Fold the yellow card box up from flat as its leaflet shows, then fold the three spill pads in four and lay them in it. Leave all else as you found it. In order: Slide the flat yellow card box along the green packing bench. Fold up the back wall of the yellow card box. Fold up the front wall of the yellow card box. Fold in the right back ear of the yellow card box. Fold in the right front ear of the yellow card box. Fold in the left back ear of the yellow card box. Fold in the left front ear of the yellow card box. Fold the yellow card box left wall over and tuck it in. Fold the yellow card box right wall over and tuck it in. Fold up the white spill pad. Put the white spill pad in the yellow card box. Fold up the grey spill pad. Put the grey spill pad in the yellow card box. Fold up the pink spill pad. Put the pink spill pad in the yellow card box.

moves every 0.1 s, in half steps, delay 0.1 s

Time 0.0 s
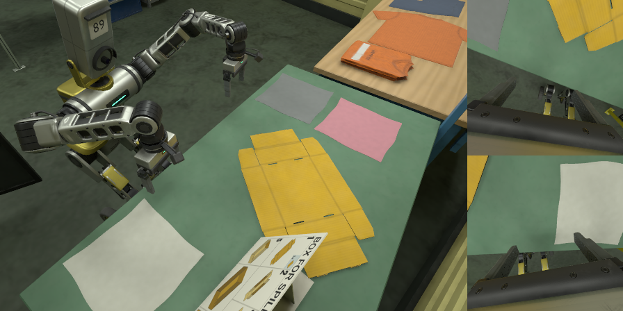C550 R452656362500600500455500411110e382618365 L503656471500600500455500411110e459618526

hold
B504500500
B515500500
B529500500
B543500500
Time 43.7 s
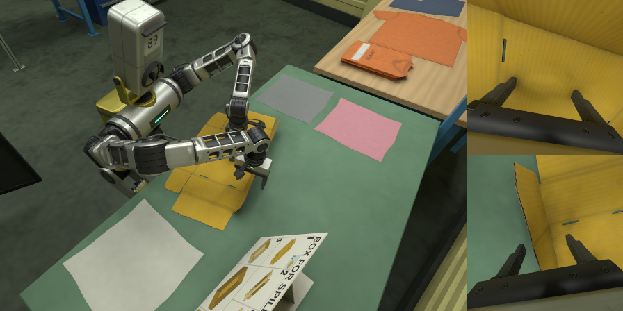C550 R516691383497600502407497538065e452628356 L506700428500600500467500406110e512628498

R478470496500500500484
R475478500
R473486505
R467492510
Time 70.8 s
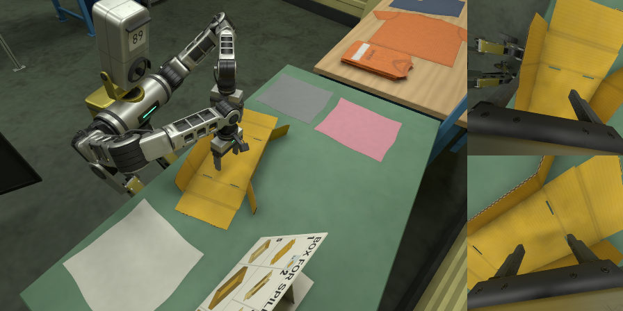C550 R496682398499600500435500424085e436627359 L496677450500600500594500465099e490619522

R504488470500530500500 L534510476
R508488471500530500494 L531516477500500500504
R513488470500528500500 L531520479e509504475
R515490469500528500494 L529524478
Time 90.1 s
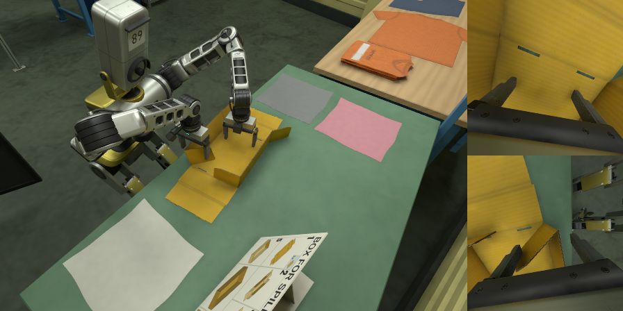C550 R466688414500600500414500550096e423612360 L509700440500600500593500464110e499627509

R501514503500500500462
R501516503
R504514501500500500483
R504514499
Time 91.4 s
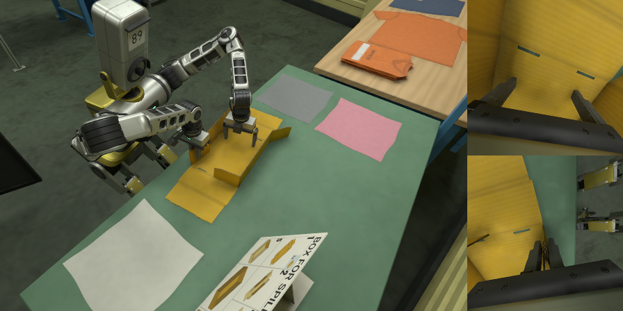C550 R467694414501600500414501550014e425613361 L509700440500600500593500464110e499627509

R523506489499498502540
R531506490502498501540
R532506492502500501540
R536510496500500500532
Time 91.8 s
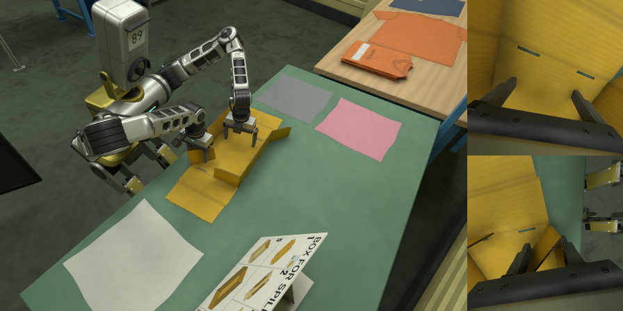C550 R470695412500600500413500550056e427615360 L509700440500600500593500464110e499627509

R536512496501500503524
R537514498
R534516501
R525518502
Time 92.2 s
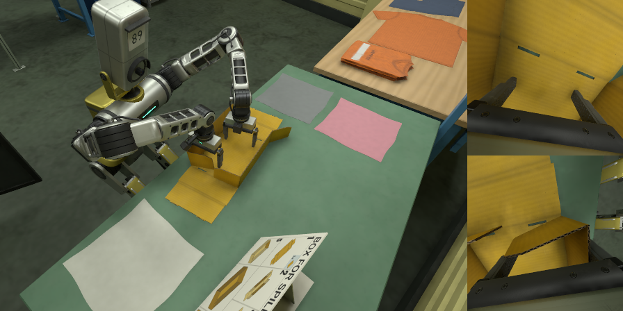C550 R477696412499600501413498550110e431618361 L509700440500600500593500464110e499627509

R514518503
hold
hold
hold
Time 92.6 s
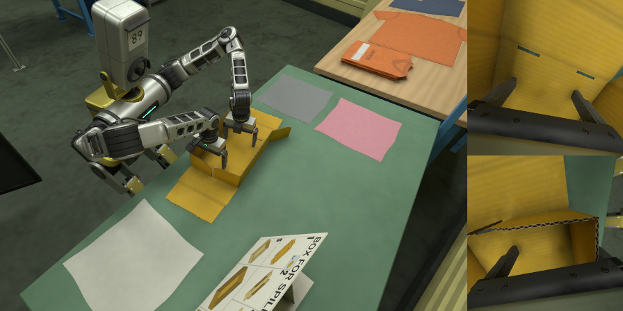C550 R480699412499600501413499550110e434620363 L509700440500600500593500464110e499627509

hold
R503506499
R503512499
R501516498
R500518500
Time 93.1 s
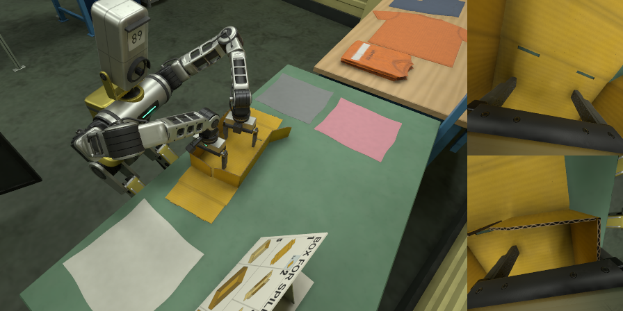C550 R480700412500600501413500550110e434620363 L509700440500600500593500464110e499627509

R500520500
R500520500502500505500
R500522500 L503528499
hold
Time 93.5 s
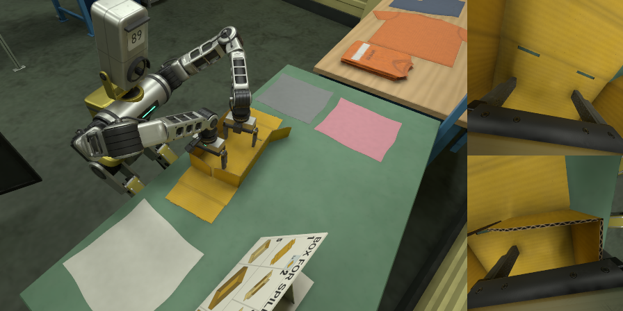C550 R480700412502600500413502550109e434620363 L509700440500600500593500464110e499627508

R500524500504500508495
hold
hold
hold
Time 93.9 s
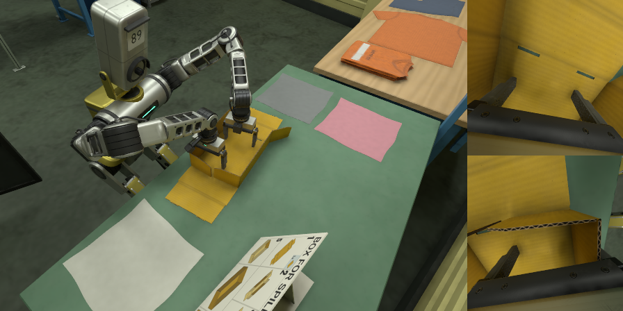C550 R480700412502600500413502550108e434620363 L509700440500600500593500464110e499627508

R501524498504500508507
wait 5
L503508499
L504486501499500502486
L514456509500504500500
R501522498 L528430516500512500482
L542428519500514500500
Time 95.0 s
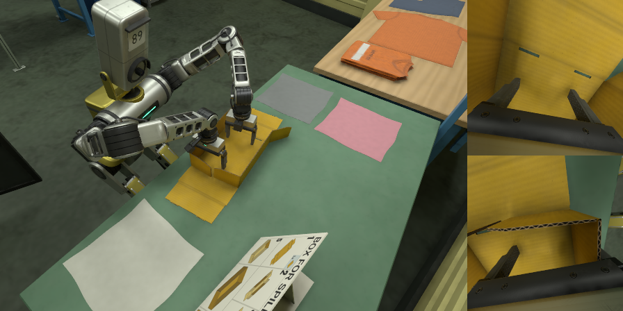C550 R480700412502600500413502550108e434620363 L510696440500600500593500463096e498626510

L554436515500512500484e491488507
L565448508500510500500e497490490
L572458500500508500487
R500524500 L580472496500506500500
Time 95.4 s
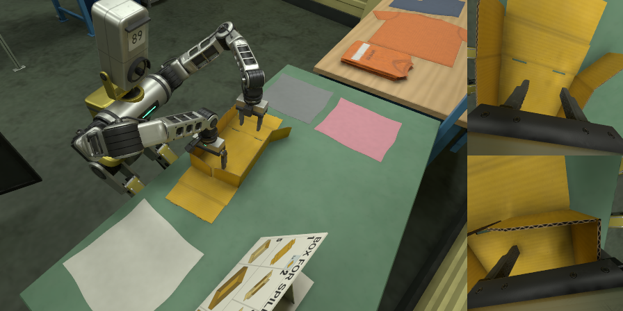C550 R480700412502600500413502550108e434620363 L520681444500600500589500455062e496624512

L585484494501506498489
L588494491499504496500
L591502490498502495491
L591506490496500494500
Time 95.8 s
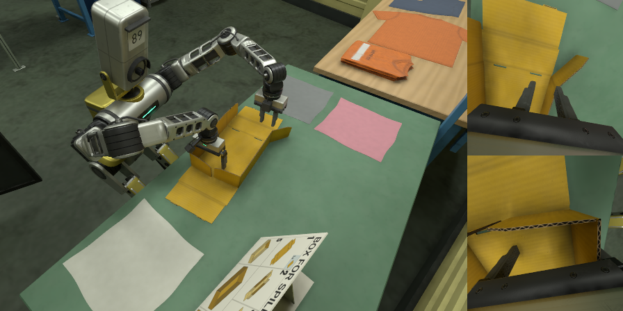C550 R480700412502600500413502550108e434620363 L537676443501600499587499451038e499626504

L591506488496500492493
L592506486497500490500
L586508486497498490500
L554508491
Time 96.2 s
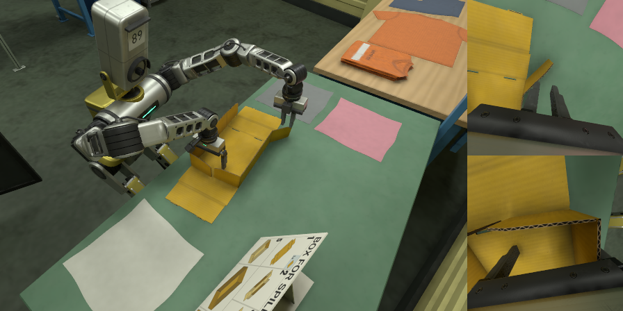C550 R480700412502600499413502550108e434620363 L556677440505600497587494451022e502632491

L522506497499500497500
hold
hold
hold
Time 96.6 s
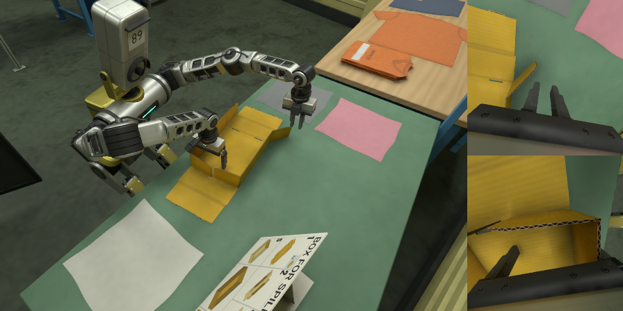C550 R480700412502600499413502550108e434620363 L563677439508600495587491451022e502635485

L503502499
L505504498
hold
hold
hold
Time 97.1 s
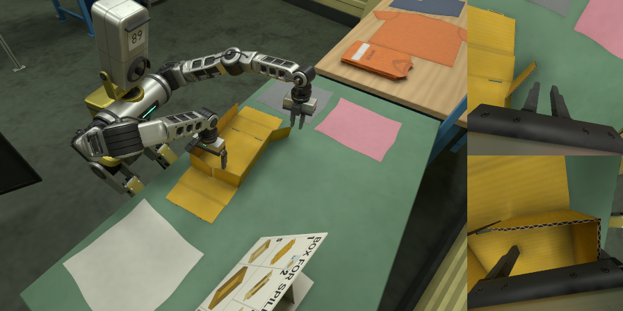C550 R480700412502600499413502550108e434620363 L563677439508600495587491451022e502635484

L508536496
L515568495500502500500
L512586496
L504582499499500502500
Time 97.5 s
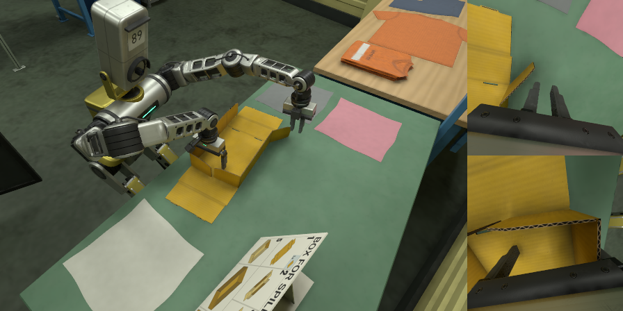C550 R480700412502600499413502550108e434620363 L564684439508600495587491451022e504638485

L493556514502500505500e508510520
L482524528507500511500
L475506536509500516500
L474508537510500520500
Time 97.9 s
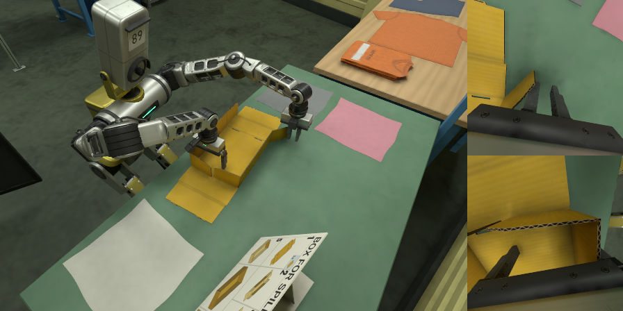C550 R480700412502600499413502550108e434620363 L563695441504600498587495450022e505641489

L475508536510500520500
L474506531509500516500
L475504527509500512500
L478504526506500508504
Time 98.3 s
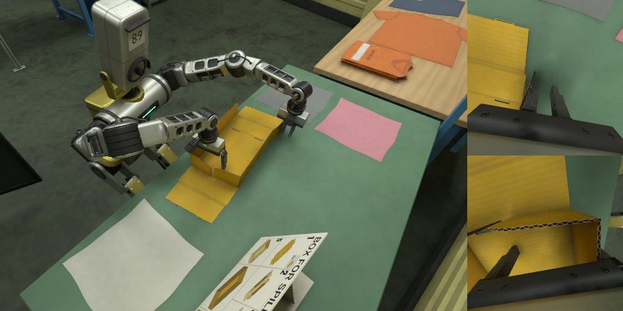C550 R480700412502600499413502550108e434620363 L557696449491600504586510450022e505642492

L482504528
L484504528500500500510
L481502519497500497500
L476500508496500494512
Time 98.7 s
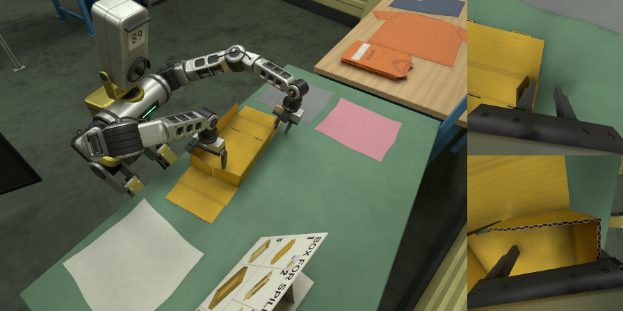C550 R480700412502600499413502550108e434620363 L552697455489599507586513451036e505640499

L473498497496500494500
L473500493497500497514
L475500487499500497500
L476498483499500497514e493486508
